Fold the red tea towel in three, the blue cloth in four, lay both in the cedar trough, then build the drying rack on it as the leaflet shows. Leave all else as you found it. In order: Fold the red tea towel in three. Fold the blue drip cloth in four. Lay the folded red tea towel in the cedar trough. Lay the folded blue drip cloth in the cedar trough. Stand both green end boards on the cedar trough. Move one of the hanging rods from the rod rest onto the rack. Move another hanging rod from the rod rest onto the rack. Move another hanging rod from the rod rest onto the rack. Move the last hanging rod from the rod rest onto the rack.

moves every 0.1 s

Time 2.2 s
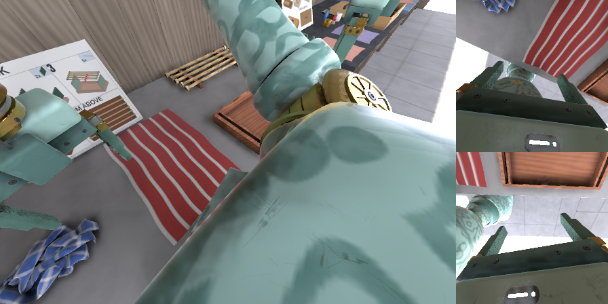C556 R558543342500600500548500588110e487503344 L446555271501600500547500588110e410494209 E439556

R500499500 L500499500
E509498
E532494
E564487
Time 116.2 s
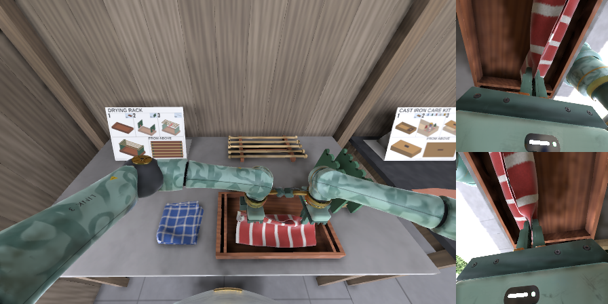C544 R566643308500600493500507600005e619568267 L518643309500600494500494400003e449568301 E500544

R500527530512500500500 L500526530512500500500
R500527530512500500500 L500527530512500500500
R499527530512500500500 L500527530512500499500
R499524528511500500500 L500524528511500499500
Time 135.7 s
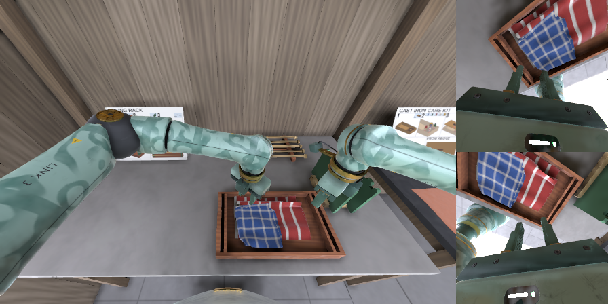C544 R566602307499600500579501561036e625554266 L513615315500600500574499433036e443543308 E500544

R518471509500520499500 L499481516500482500500
R517472508500518500500 L498480516500482500500
R510482505500511500500 L498480516500481500500
R504493502500504500500 L499481515500481500500
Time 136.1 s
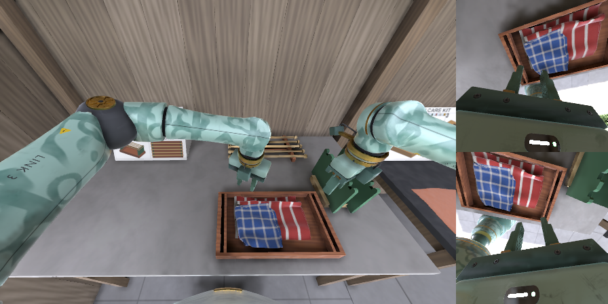C544 R572593310499600501590500543036e627548264 L512608322500600499590500456036e443537308 E500544

L499481515500482500500
L499481516500482500500
L498480516501482500500
L498481515501481500500
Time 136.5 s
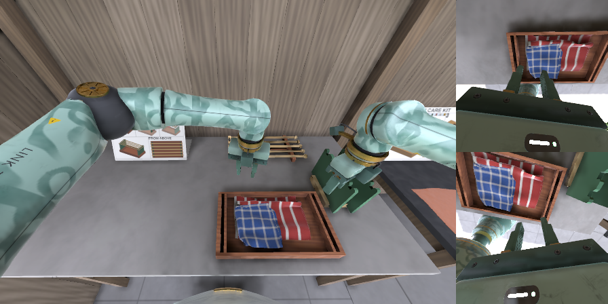C544 R571593310499600500590501543036e627548264 L512600329500600500598500481036e444531308 E500544

L498481515500481500500
L499482515500483500500
L499488510500490500500
L500495503500496500500
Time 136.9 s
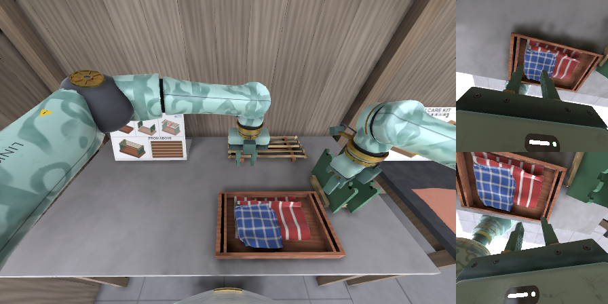C544 R571593310499600500590501543036e627548264 L511595334500600499600500501036e445527307 E500544

hold
hold
hold
B501496500
B502490500
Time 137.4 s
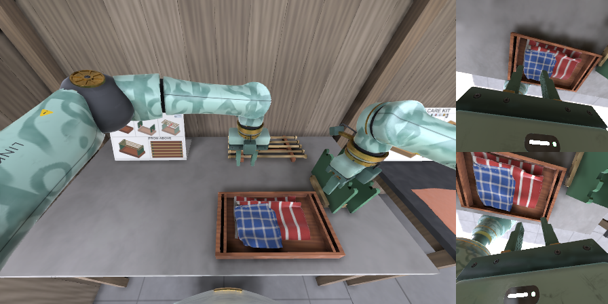C544 R572593310499600501590500543036e627548264 L512595334500600499600500501036e446527307 E500544

L501499500 B503483500
L502499500 B504477500
B505470500
B506464500
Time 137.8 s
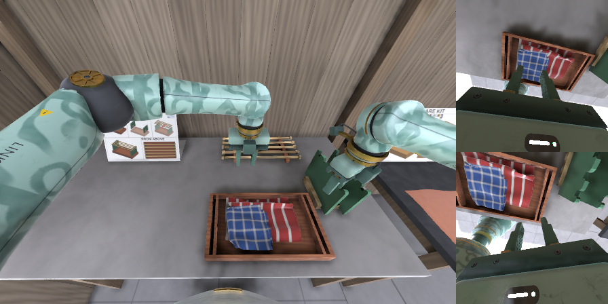C544 R572593310499600500590500543036e626548264 L511595334500600499600500501036e444527307 E500544

B507458500
B508453500
B509449500
B509446499
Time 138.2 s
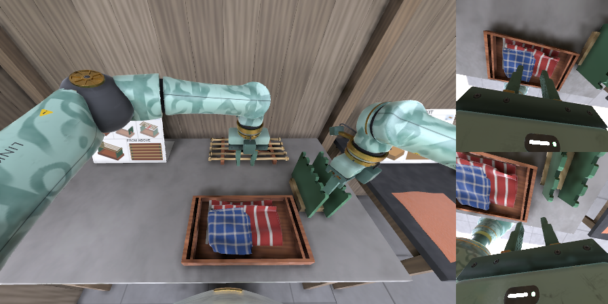C544 R571593310499600500590501543036e624548264 L511595334500600499600500501036e443527306 E500544

B509444499
B510442500
B511441500
B510441500
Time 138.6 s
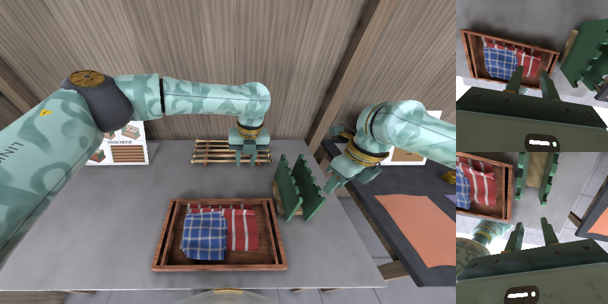C544 R571593310499600500590501543036e624548264 L511595334500600499600500501036e442527306 E500544

B510442500
B510444500
R499498499 B509448500
B508452500
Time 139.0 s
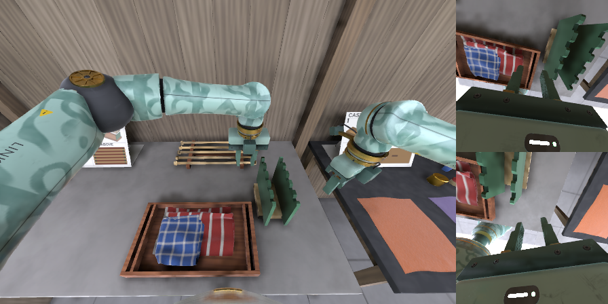C544 R571593310499600500590501543036e624548264 L511595334500600499600500501036e443527306 E500544

B507455499
B507461499
B506467500
B505473500
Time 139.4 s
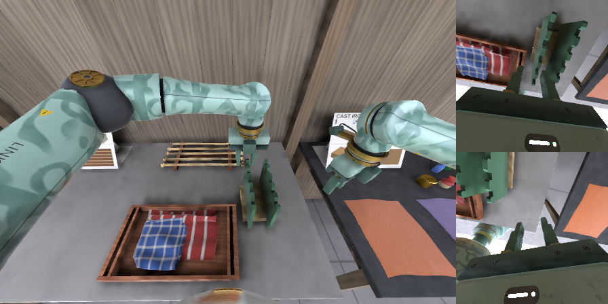C544 R571593310499600500590501543036e625548264 L511595334500600499600500501036e444527307 E500544

B503479500
B502487500
hold
hold
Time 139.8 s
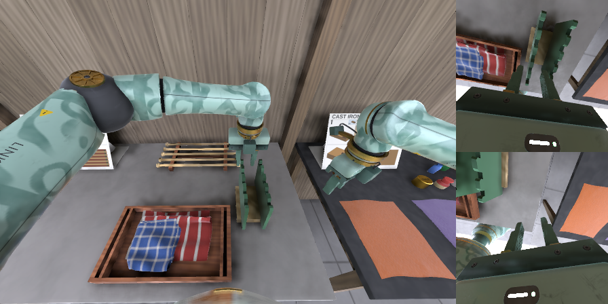C544 R571593310499600500590501543036e626548264 L511595334500600499600500501036e445527307 E500544

hold
R499501500 L499501500
R501508500e501504501 L501508500e499511502
R501516500e502511501 L501517500e499521504
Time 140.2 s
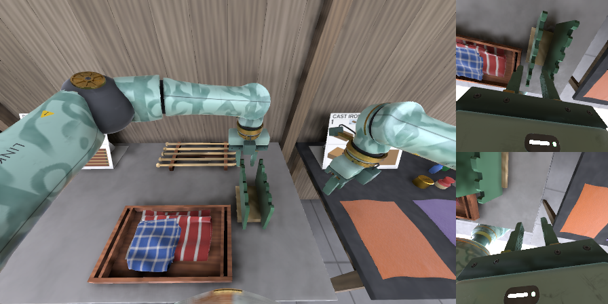C544 R571593310499600501590501543036e627546264 L511595334500600499600500501036e445526307 E500544

R500522500e502517501 L500523500e498527505
R499522500e502518501 L499522500e498524505
R500519499e502517502 L500518499e498521505
R500511499e502512501 L500510499e498513503
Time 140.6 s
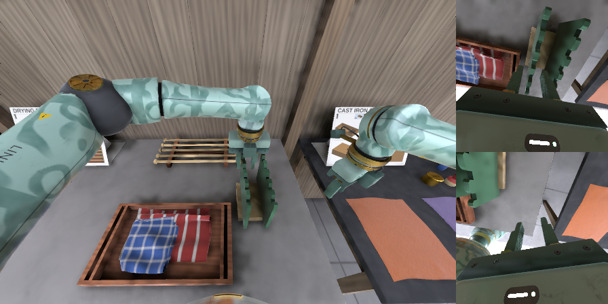C544 R571593307499600500590501543036e628544262 L511595331500600499600500501036e445527306 E500544

R500503499
hold
hold
hold
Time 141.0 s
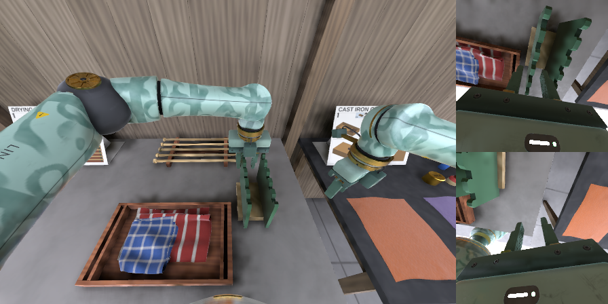C544 R571593307499600501590501543036e628544262 L511594331500600499600500501036e444527307 E500544

R500499500
L502508498
L505525494
L506536493
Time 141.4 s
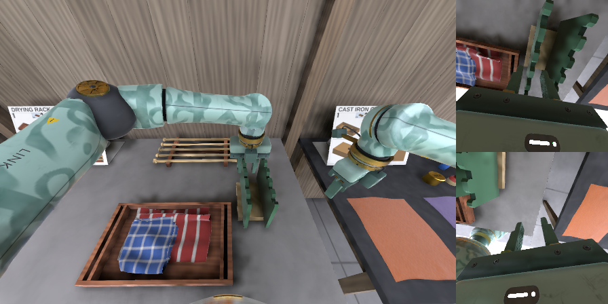C544 R571593307499600500590501543036e628544262 L513601330500600499600500501036e445530307 E500544

L504535495501500500500
L501530498
L500528499
L500527499
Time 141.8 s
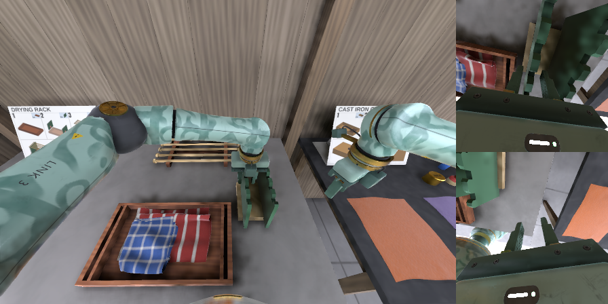C544 R571593307499600500590501543036e628544262 L513614329500600500600500501036e447539307 E500544

L500525499
L500518500
L500508500
hold
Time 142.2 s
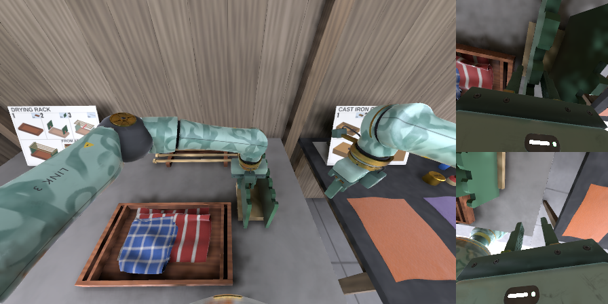C544 R571593307499600500590501543036e628544262 L513621329500600500600500501036e448544306 E500544

hold
L500499499500500500464
hold
hold
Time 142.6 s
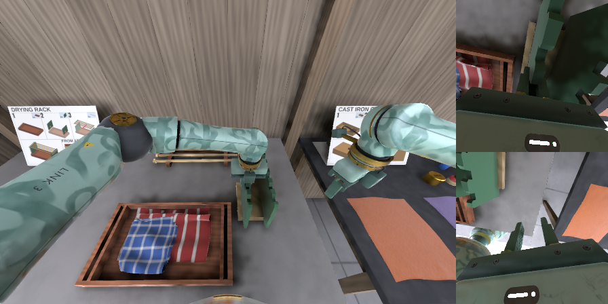C544 R571593307499600500590501543036e628544262 L513621329500600500600500501012e448544306 E500544

hold
hold
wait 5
L501489499
L501481499
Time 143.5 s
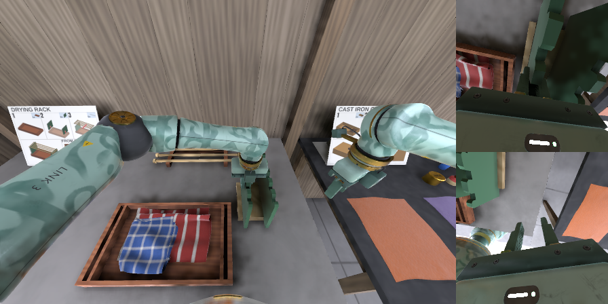C544 R571593307499600500590501543036e628544262 L514619328499600500600501501012e448543306 E500544

L500483500
L500490500
L500485500
L499474500
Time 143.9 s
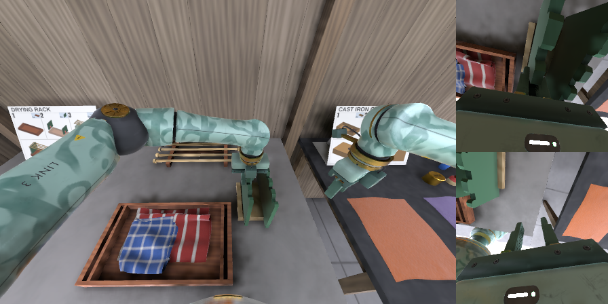C544 R571593307499600500590501543036e628544262 L514613329500600500600500501012e447540307 E500544

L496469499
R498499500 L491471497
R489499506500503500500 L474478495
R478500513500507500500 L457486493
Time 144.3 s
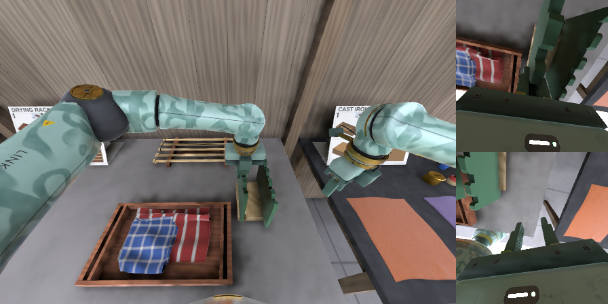C544 R568593309499600500591501540036e627545264 L506603327500600501600500501012e441532307 E500544

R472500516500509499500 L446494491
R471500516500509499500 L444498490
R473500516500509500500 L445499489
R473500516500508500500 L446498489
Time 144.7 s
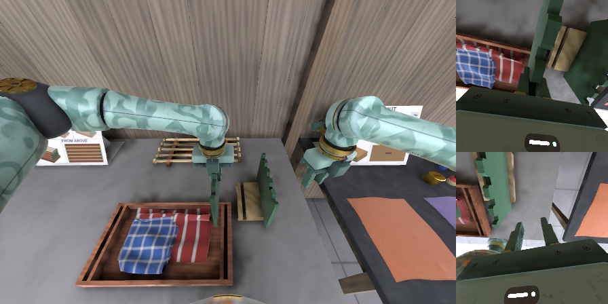C544 R557593316499600500596501528036e619545277 L484602323501600501600499501011e419529305 E500544

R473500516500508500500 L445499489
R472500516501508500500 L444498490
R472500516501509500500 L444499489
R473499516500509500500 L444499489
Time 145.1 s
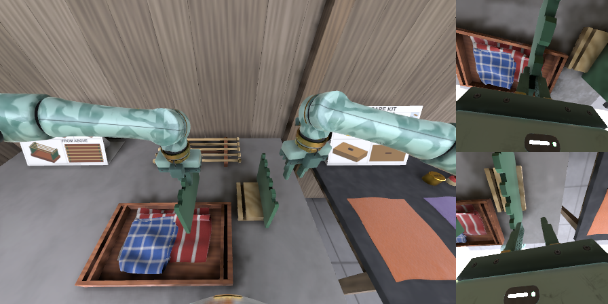C544 R546594323500600500599500516036e610545287 L462602319501600501600499501012e398528297 E500544

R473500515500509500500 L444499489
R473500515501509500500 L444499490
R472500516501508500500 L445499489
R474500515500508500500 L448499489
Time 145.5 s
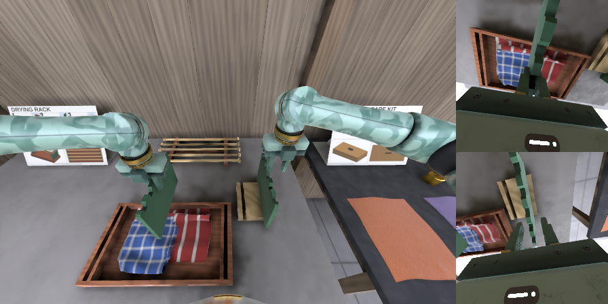C544 R534595330500600500600500504036e599544295 L439602315501600501600499501012e379530282 E500544

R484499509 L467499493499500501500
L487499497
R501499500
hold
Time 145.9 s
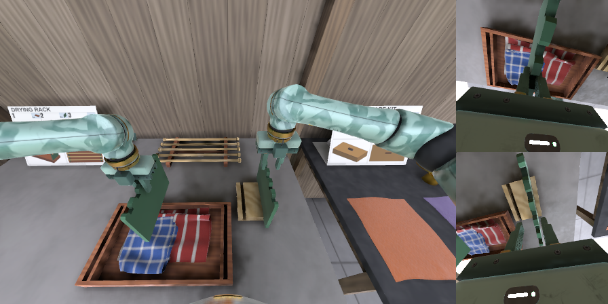C544 R531595331500600499600500501036e595544298 L433602314500600500600500501012e374531276 E500544

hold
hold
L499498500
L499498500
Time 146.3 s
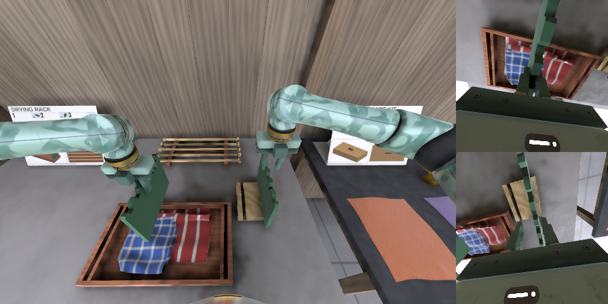C544 R532595331500600500600500501036e595544298 L433602314500600500600500501012e374531276 E500544

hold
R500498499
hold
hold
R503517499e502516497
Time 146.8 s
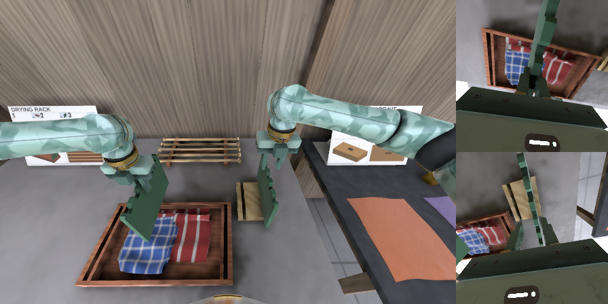C544 R532595331500600500600500501036e595544298 L433602314500600500600500501012e374531276 E500544

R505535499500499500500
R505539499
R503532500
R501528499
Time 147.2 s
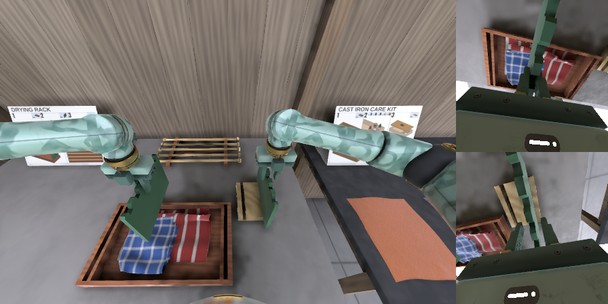C544 R533610331500600499600500502036e596554296 L433602314500600500600500501012e374531276 E500544

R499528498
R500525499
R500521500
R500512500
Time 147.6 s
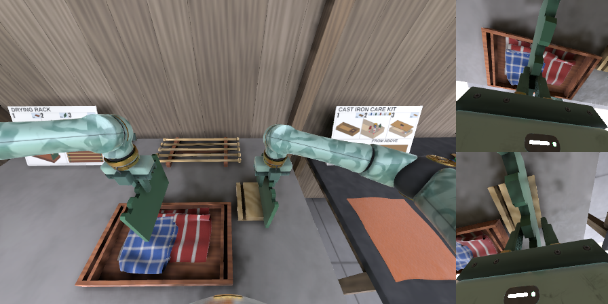C544 R533621331500600499600500502036e595560295 L433602314500600500600500501012e374531276 E500544

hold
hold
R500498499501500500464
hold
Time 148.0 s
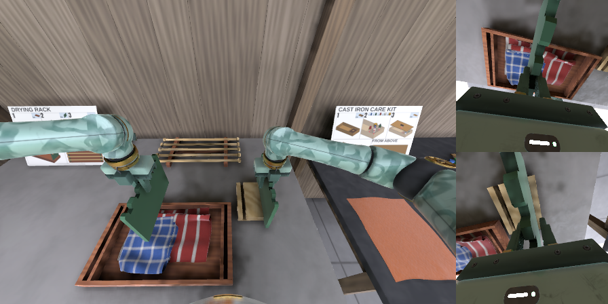C544 R533621331500600500600500502015e595561294 L433602314500600500600500501012e374531276 E500544

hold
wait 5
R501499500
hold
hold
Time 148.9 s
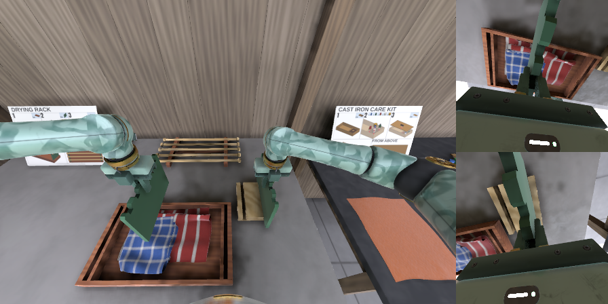C544 R533621331500600500600500502012e595561294 L433602314500600500600500501012e374531276 E500544

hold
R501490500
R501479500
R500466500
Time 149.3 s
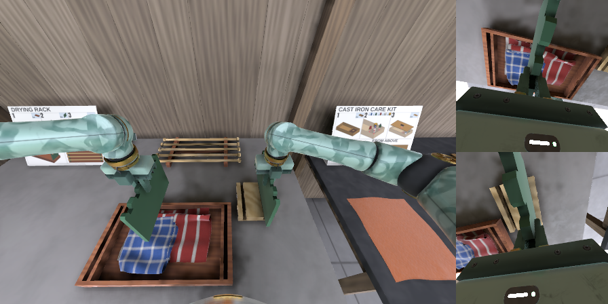C544 R533616331500600500600500502012e596559294 L433602314500600500600500501012e374531276 E500544

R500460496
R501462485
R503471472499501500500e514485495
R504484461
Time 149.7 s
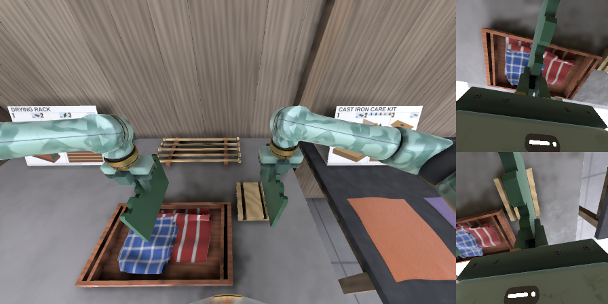C544 R534602324500600500600500501012e599550294 L433602314500600500600500501012e374531276 E500544

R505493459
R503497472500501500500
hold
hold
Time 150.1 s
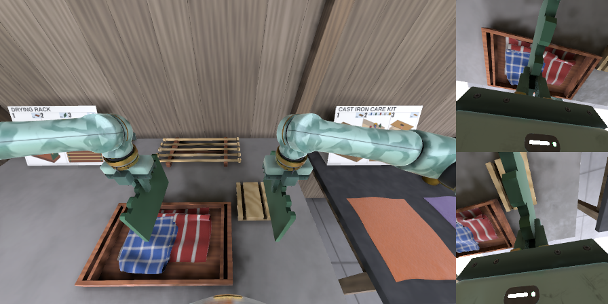C544 R535602314500600500600500500012e603548292 L433602314500600500600500501012e374531276 E500544

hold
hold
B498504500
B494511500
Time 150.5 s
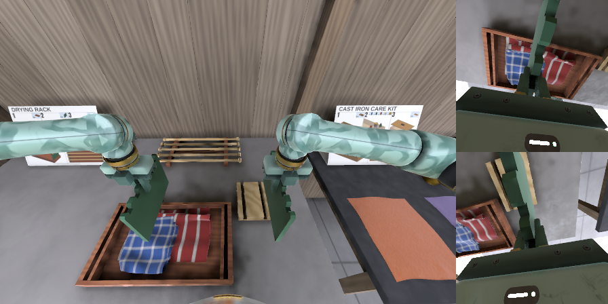C544 R535602314500600500600500500012e603548292 L433602314500600500600500501012e374531276 E500544

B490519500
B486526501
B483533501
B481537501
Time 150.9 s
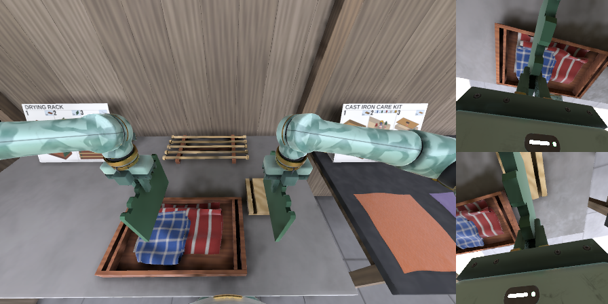C544 R535602314500600500600500500012e605548293 L433602314500600500600500501012e376531277 E500544

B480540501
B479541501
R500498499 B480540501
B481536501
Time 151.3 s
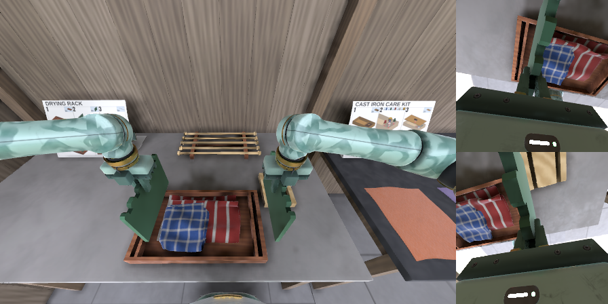C544 R535602314500600500600500500012e606548293 L433602314500600500600500501012e376531277 E500544

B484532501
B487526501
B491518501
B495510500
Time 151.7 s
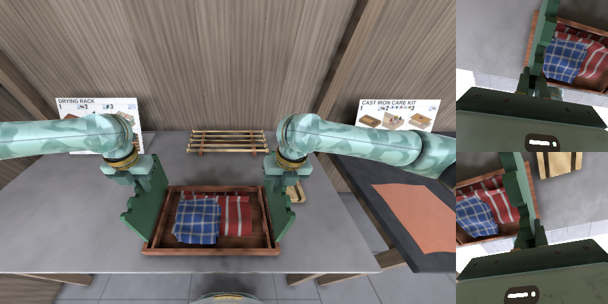C544 R535602314500600500600500500012e605548292 L433602314500600500600500501012e375531276 E500544

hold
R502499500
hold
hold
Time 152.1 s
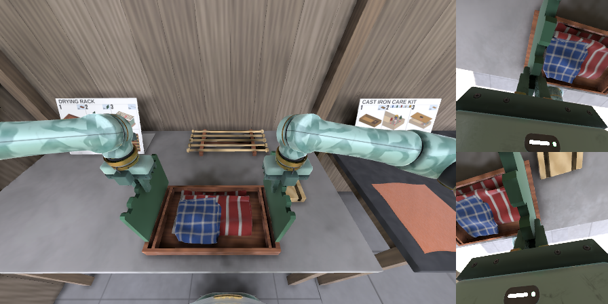C544 R535602314500600500600500500012e603548292 L433602314500600500600500501012e374531276 E500544

R499500499 L499500498
R500511497503500500500 L500510494503500500500
R501521496505500500500 L501521490506501500500
R501522496504500500500 L500523491
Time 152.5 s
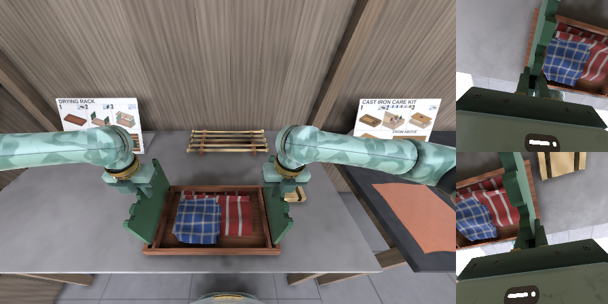C544 R535609313500600505600500500012e604553291 L433609311500600505600500500012e372535274 E500544

R500517497 L499517495
R500509496 L498511495
R500504495 L498509494
R500502500497500500500 L498509498493500501500
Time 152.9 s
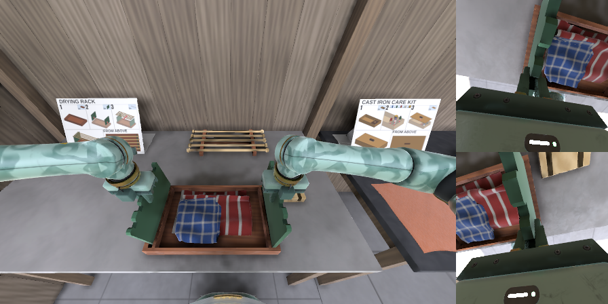C544 R535612312500600505600500500012e604555290 L433611310501600507600499500012e371536273 E500544

R500504504495500500500 L499508503492501501500
L499506505494500501500
hold
R500499500499500499500
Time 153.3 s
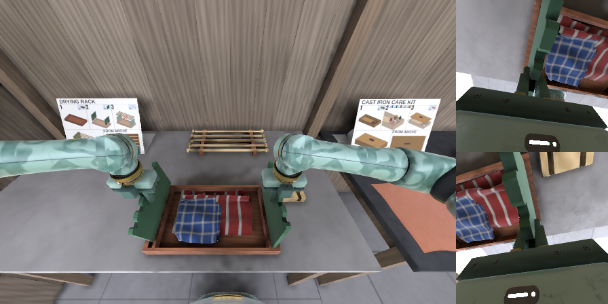C544 R535613313499600501600501500012e604556290 L433612311500600501600500500012e373537276 E500544

hold
hold
R500503501 L498499501
R500507501 L498495500498500500500
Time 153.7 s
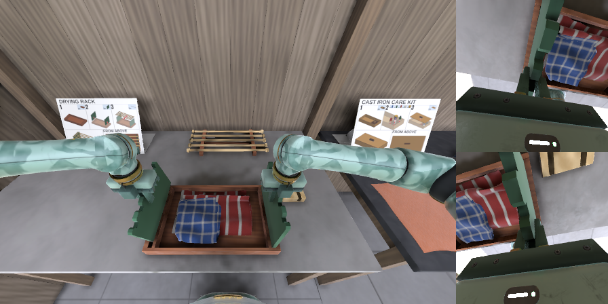C544 R535614313499600500600501500012e603556290 L433612310501600500600499500012e373536275 E500544

R500509501 L499491498
R500508500 L500489496498501501500
R501508499 L500489490496501501500
R501507499 L500491487493500501500
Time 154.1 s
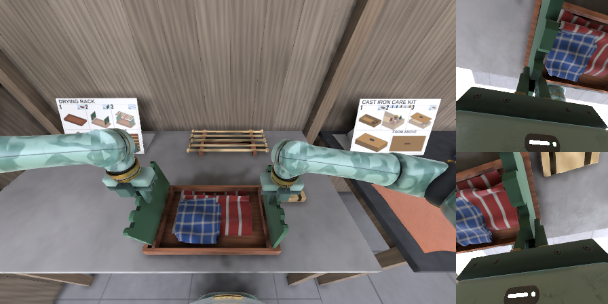C544 R535619313499600500600501500012e603559290 L433609308501600495600499500012e373535275 E500544

R500504500 L499494491
hold
hold
L500499498499501501500
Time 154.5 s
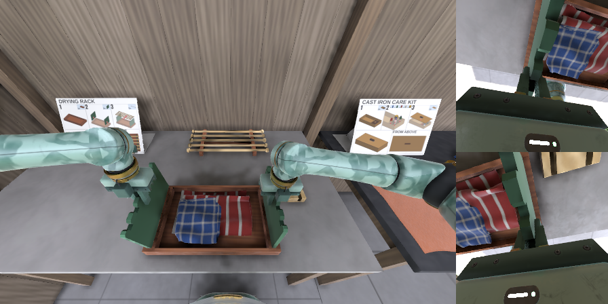C544 R535620313500600500600500500012e603560289 L433608307501600493600499500012e373534275 E500544

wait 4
R500498499
hold
hold
R500499499 L499498495497500501500
R500500499 L499498492495500501500
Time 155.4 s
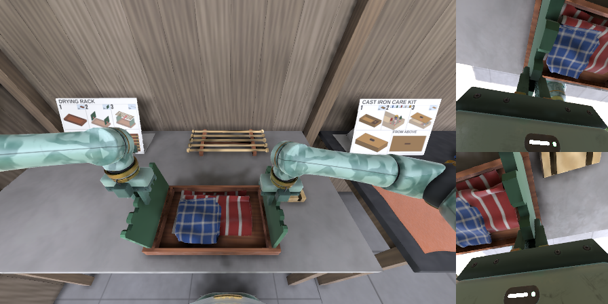C544 R535620313500600500600500500012e603560289 L433608306501600492600499501012e373534275 E500544

R500500499 L499500495493501501500
L500502500493501500500
R501499499 L500503503493501501500
R501500499 L500503503494501501500
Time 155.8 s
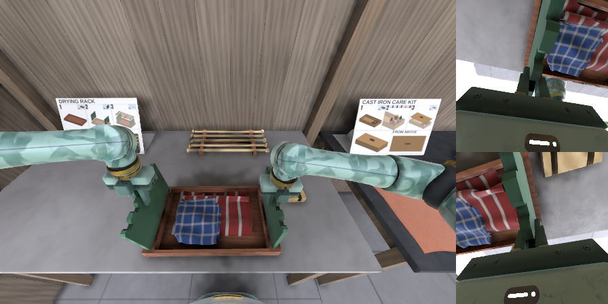C544 R535620313499600500600501501012e603560289 L433609307501599485600499501012e375534277 E500544

L500501502495501501500
hold
hold
L500499498
hold
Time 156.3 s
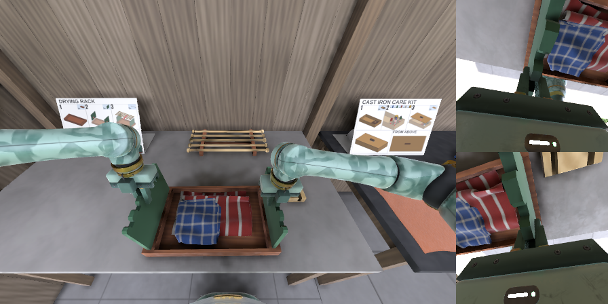C544 R535621313499600500600501501012e603560289 L433609308501598481600500501012e376534279 E500544

L500504498
L499509498
L499512499
L500512499
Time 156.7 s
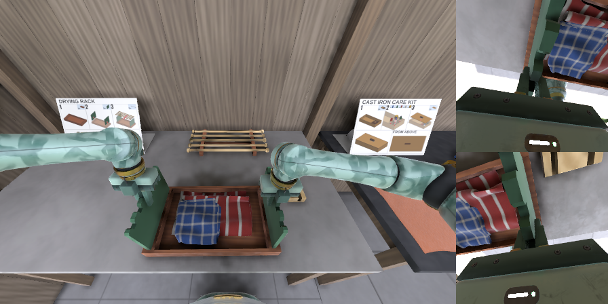C544 R535621313499600500600501501012e603560289 L433613308501598481600499501012e376536279 E500544

L500510499
L500507498
hold
hold
